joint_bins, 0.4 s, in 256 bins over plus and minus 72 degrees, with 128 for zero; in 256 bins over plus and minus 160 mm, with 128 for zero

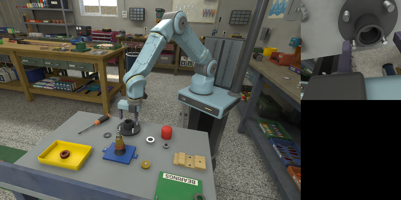R joints 6 48 6 92 -20 47 -41, 626 -25 72, 1 -1 -100, 53 -85 1, 65. Torso joints 577. Camera 1024 470 505, -63 -63 -46, -72 70 3

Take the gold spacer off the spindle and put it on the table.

122 128 128 104 122 157 122 150 128
